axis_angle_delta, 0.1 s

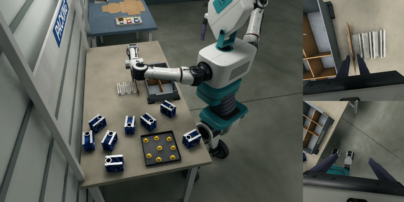R 330 -173 329, 0 0 -100, 0 -100 0, 128. L 514 361 65, -1 0 -100, 42 91 0, 29. Base. Camera -566 973 1038, 59 -41 -70, -58 -81 -1

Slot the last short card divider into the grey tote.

right position: 0.0 0.0 0.0
left position: 0.0 0.0 -1.0; rotation: -0.25 -0.97 -0.04 0.1
base: 0.0 0.0 0.0
